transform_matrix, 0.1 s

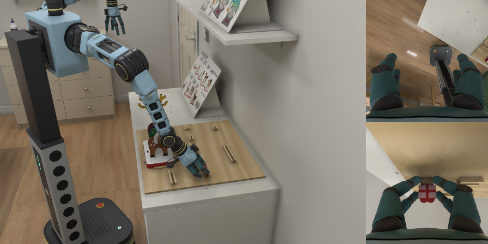R 307 -642 41, 53 -28 -80, 47 88 0, 20, tips 19 -19 130, 19 18 129, -19 25 131, -19 -24 131. L 459 278 428, 0 0 -100, 0 -100 0, 112, tips 19 66 131, 19 -66 131, -19 -66 131, -19 66 131. Base. Camera -449 -1502 878, 54 70 -47, 78 -62 -2
right matrix: -0.707 0.467 0.530 0.307 0.373 0.884 -0.282 -0.642 -0.601 -0.002 -0.800 0.041; gripper: 0.020; thumb: 0.019 -0.019 0.130; index: 0.019 0.018 0.129; middle: -0.019 0.025 0.131; ring: -0.019 -0.024 0.131
left matrix: 1.000 0.001 -0.002 0.459 0.001 -1.000 0.000 0.278 -0.002 0.000 -1.000 0.428; gripper: 0.112; thumb: 0.019 0.066 0.131; index: 0.019 -0.066 0.131; middle: -0.019 -0.066 0.131; ring: -0.019 0.066 0.131
base: 0.000 0.000 0.000

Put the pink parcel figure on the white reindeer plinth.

right matrix: -0.708 0.468 0.529 0.307 0.373 0.884 -0.282 -0.643 -0.600 -0.002 -0.800 0.043; gripper: 0.022; thumb: 0.019 -0.024 0.131; index: 0.019 0.024 0.131; middle: -0.019 0.023 0.131; ring: -0.019 -0.023 0.131
left matrix: 1.000 0.001 -0.003 0.459 0.001 -1.000 0.000 0.277 -0.003 0.000 -1.000 0.428
